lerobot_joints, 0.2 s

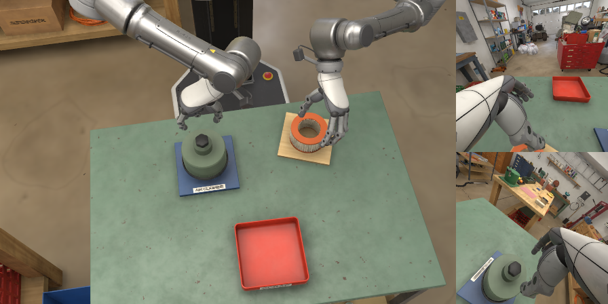R joints 113 42 -105 83 -81 104 -37, 611 -156 219, 0 0 -100, 2 -100 0, 43, tips 12 10 134, 16 92 136, 7 47 80, -11 44 71. L joints 63 54 -41 109 -130 83 -89, 659 124 188, 18 -42 -89, -92 -40 0, 85, tips 10 -1 134, 25 -102 136, 6 -102 135, -11 -102 132. Torso joints 692. Base. Camera 1233 -156 1236, -46 5 -89, 17 98 -4
{"right_j1.pos": 112.7, "right_j2.pos": 42.4, "right_j3.pos": -104.7, "right_j4.pos": 82.9, "right_j5.pos": -81.4, "right_j6.pos": 103.9, "right_j7.pos": -37.2, "right_grip.pos": 41, "right_thumb_x.pos": 11.9, "right_thumb_y.pos": 10.0, "right_thumb_z.pos": 134.1, "right_index_x.pos": 16.5, "right_index_y.pos": 91.6, "right_index_z.pos": 135.8, "right_middle_x.pos": 6.5, "right_middle_y.pos": 46.5, "right_middle_z.pos": 80.2, "right_ring_x.pos": -10.9, "right_ring_y.pos": 43.7, "right_ring_z.pos": 71.3, "left_j1.pos": 62.8, "left_j2.pos": 53.8, "left_j3.pos": -40.8, "left_j4.pos": 108.8, "left_j5.pos": -129.5, "left_j6.pos": 83.2, "left_j7.pos": -89.0, "left_grip.pos": 82, "left_thumb_x.pos": 10.4, "left_thumb_y.pos": -0.7, "left_thumb_z.pos": 133.6, "left_index_x.pos": 24.6, "left_index_y.pos": -101.5, "left_index_z.pos": 135.6, "left_middle_x.pos": 6.5, "left_middle_y.pos": -101.6, "left_middle_z.pos": 135.1, "left_ring_x.pos": -11.3, "left_ring_y.pos": -102.2, "left_ring_z.pos": 131.6, "t1.pos": 691.7, "forward.pos": 0.0, "left.pos": 0.0, "turn_left.pos": 0.0}

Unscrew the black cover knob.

{"right_j1.pos": 113.1, "right_j2.pos": 40.6, "right_j3.pos": -108.4, "right_j4.pos": 79.7, "right_j5.pos": -79.2, "right_j6.pos": 101.8, "right_j7.pos": -37.2, "right_grip.pos": 38, "right_thumb_x.pos": 12.9, "right_thumb_y.pos": 13.0, "right_thumb_z.pos": 134.1, "right_index_x.pos": 16.5, "right_index_y.pos": 88.6, "right_index_z.pos": 135.8, "right_middle_x.pos": 6.5, "right_middle_y.pos": 46.5, "right_middle_z.pos": 80.2, "right_ring_x.pos": -10.3, "right_ring_y.pos": 43.3, "right_ring_z.pos": 71.6, "left_j1.pos": 62.8, "left_j2.pos": 53.8, "left_j3.pos": -40.8, "left_j4.pos": 108.8, "left_j5.pos": -129.5, "left_j6.pos": 83.2, "left_j7.pos": -89.0, "left_grip.pos": 82, "left_thumb_x.pos": 10.1, "left_thumb_y.pos": -0.1, "left_thumb_z.pos": 134.1, "left_index_x.pos": 24.6, "left_index_y.pos": -101.7, "left_index_z.pos": 135.3, "left_middle_x.pos": 6.5, "left_middle_y.pos": -101.1, "left_middle_z.pos": 135.1, "left_ring_x.pos": -11.3, "left_ring_y.pos": -102.6, "left_ring_z.pos": 131.6, "t1.pos": 691.5, "forward.pos": 0.1, "left.pos": -0.1, "turn_left.pos": 0.0}
